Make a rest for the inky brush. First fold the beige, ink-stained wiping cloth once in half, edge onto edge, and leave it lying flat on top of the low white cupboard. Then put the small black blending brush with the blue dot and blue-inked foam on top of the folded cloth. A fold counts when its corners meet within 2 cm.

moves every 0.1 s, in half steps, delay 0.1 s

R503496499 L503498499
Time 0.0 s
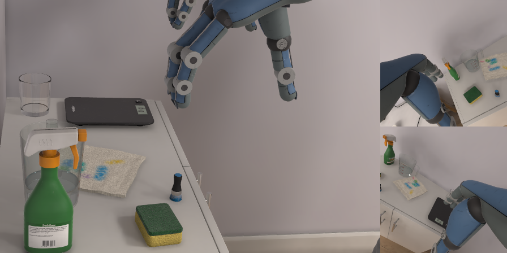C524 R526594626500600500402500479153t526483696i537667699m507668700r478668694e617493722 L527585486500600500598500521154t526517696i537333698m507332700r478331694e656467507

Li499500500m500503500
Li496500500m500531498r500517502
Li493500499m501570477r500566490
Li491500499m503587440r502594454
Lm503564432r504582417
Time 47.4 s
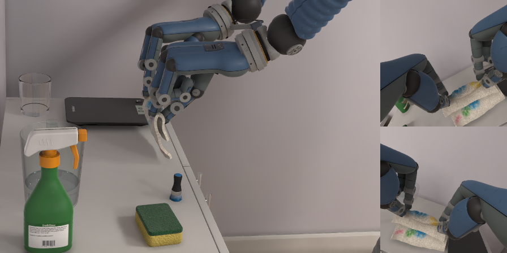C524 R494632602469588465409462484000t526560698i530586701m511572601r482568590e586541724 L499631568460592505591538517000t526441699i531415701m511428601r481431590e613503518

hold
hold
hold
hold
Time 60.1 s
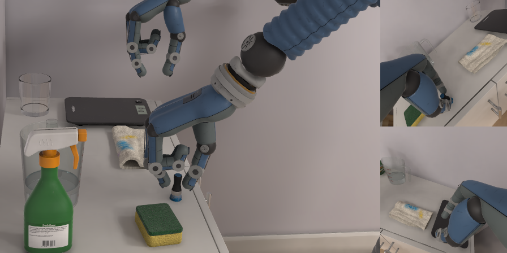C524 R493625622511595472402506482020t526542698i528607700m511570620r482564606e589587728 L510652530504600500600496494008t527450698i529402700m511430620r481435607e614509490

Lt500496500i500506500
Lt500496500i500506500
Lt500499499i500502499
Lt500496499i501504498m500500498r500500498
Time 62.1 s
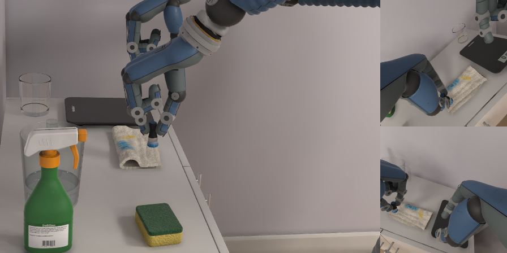C524 R493625623511595472402506482020t526542698i528607700m511570620r482564606e588587728 L494641571505600499600495494000t526445698i530410701m511428602r481431590e605519512

L477530555e474564552
L489538530e480554535
L498536510
L500528500
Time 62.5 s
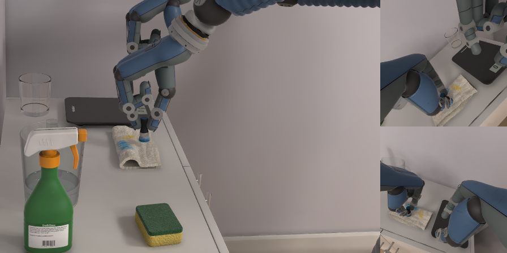C524 R493625622511595472402506482020t526542698i528607700m511570620r482564606e588587728 L490645582505600499600495494000t526445698i530410701m511428602r481431590e601527522

hold
L503506497
hold
hold
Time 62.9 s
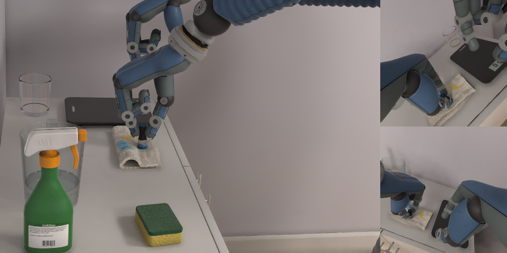C524 R493625622511595472402506482020t526542698i528607700m511570620r482564606e588587728 L489649583504600500600496494000t526445698i530410701m511428602r481431590e600528523

L503496499
hold
R503496499 Lt501496499i500504499
L503498499t501500500i500501500
L501498498t500502500i500499500
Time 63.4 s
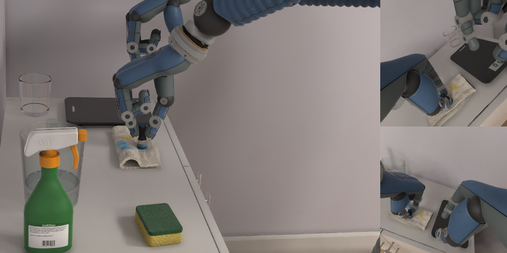C524 R493625622511595472402506482020t526542698i528607700m511570620r482564606e588587728 L489649583504600500600496494001t526445698i530409701m511428602r481431590e600528523

Lt500503500i500497500
L503486499t500504500i500496500
L503468499t500507500i498488500m500500503r500502504
L505440498t500511500i498486499m500499507r500503509
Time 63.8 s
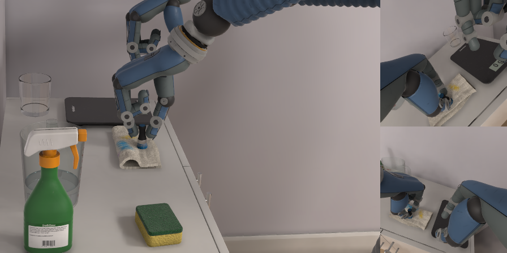C524 R493625622511595472402506482020t526542698i528607700m511570620r482564606e589587728 L489648583504600500600496494008t526450698i529404701m511428602r481432591e601528523

L507414494t500507500i498488499m500501506r501504510
L521402483i499494499m500502511r500502510e515464472
L540402470t501500500m499501507r500501508e524448456
L559414457m499498506e531440446
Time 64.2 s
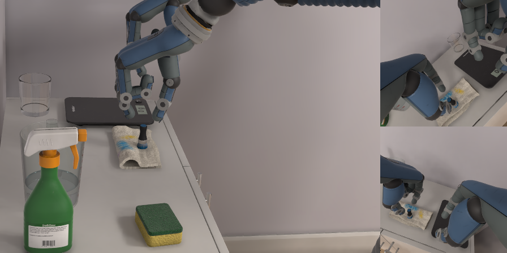C524 R493625623511595472402506482020t526542698i528607700m511570620r482564606e589587728 L490636581503600500600497494020t526457698i528393700m511430612r482436602e603521521

L568426448m500500504
L567440449i500501500m500501505r500500501
L560452455
L551462462m500500503
